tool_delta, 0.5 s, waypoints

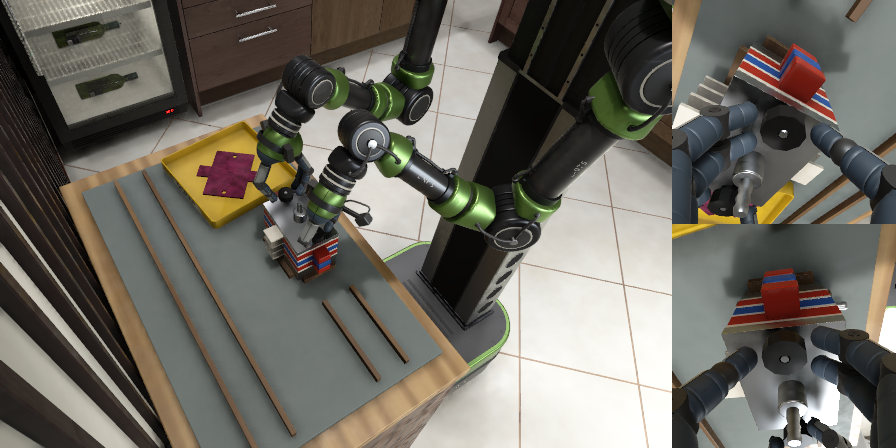R -55 792 682, 8 99 -15, 86 0 51, 38, tips 0 -28 146, 12 27 147, -12 27 146. L 11 793 580, -15 98 9, -52 0 -86, 37, tips 0 28 145, 12 -27 147, -12 -27 147. Base. Camera 1783, 5 80 60, 100 -6 0

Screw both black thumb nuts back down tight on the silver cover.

R500500500500500500486t500508500i500492500m500494500 L500500500500500500488t500496500i500508500m500508500 B500500500
